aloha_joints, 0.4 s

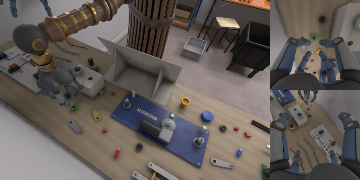R joints -2 2 -6 110 40 -94 62, 567 9 337, 12 66 -74, 75 -55 -37, 195, tips 0 -110 179, 109 0 179, 0 109 179, -109 0 179. L joints -33 6 59 89 -5 -92 53, 534 414 124, 0 0 -100, -19 -98 0, 48, tips 0 34 179, 34 0 179, 0 -33 179, -33 0 179. Torso joints 682. Base. Camera 430 844 644, -29 -51 -81, -90 44 4
[-0.576, 0.110, 1.036, 1.546, -0.094, -1.598, 0.920, 0.24, 0.000, 0.034, 0.179, 0.034, 0.000, 0.179, 0.000, -0.033, 0.179, -0.033, 0.000, 0.179, -0.037, 0.031, -0.106, 1.920, 0.694, -1.646, 1.075, 1.00, 0.000, -0.110, 0.179, 0.109, 0.000, 0.179, 0.000, 0.109, 0.179, -0.109, 0.000, 0.179, 0.682, 0.000, 0.000, 0.000]

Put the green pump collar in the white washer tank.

[-0.542, 0.139, 1.036, 1.454, -0.118, -1.521, 0.897, 0.24, 0.000, 0.034, 0.179, 0.034, 0.000, 0.178, 0.000, -0.034, 0.178, -0.034, 0.000, 0.178, -0.037, 0.031, -0.106, 1.920, 0.694, -1.646, 1.075, 1.00, 0.000, -0.110, 0.179, 0.109, 0.000, 0.179, 0.000, 0.109, 0.179, -0.109, 0.000, 0.179, 0.682, 0.000, 0.000, 0.000]
